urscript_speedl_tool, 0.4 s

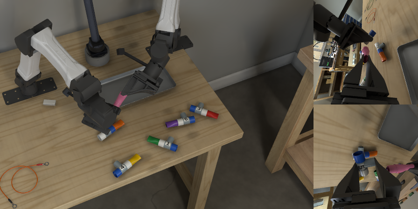R -152 1246 918, 29 92 26, 44 -37 82, 45. L -67 1200 995, -51 38 -78, -10 87 48, 11. Camera 2139, 3 78 62, 100 -4 0

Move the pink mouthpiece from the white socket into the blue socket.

speedl(in_tool([-0.039, 0.034, 0.024, -0.23, 0.08, 2.09]), a=5) # right
rq_move(118) # right
speedl(in_tool([0.000, 0.000, 0.000, 0.00, 0.00, 0.00]), a=5) # left
rq_move(231) # left
